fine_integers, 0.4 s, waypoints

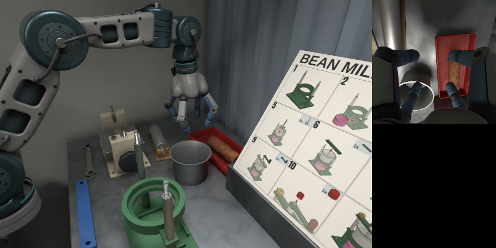R 691 -21 117, 10 -1 -100, 61 -79 6, 81, tips 0 -50 157, 49 0 157, 0 49 157, -50 0 158. Base. Camera 366 -527 431, 45 75 -48, 85 -52 -2
69134,-2064,11686,29318,10110,1390,8051,0,-5008,15746,4944,0,15736,0,4943,15724,-5008,0,15756,0,0,0

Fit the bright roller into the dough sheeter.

61258,6957,10677,30250,8345,3,8078,0,-5017,15735,4908,0,15735,0,4928,15724,-4977,0,15754,-1,-1,0
